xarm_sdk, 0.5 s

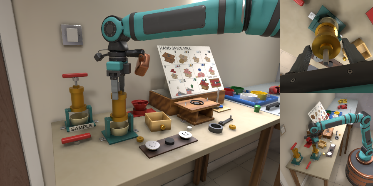R 440 654 176, 0 0 -100, 96 -28 0, 68. Camera -158 638 344, 96 -10 -27, -10 -99 1
arm.set_servo_cartesian([440.2, 653.8, 175.9, -179.8, -0.1, 73.6])
arm.set_gripper_position(527)

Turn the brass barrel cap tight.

arm.set_servo_cartesian([440.5, 654.1, 176.0, -180.0, 0.0, 134.1])
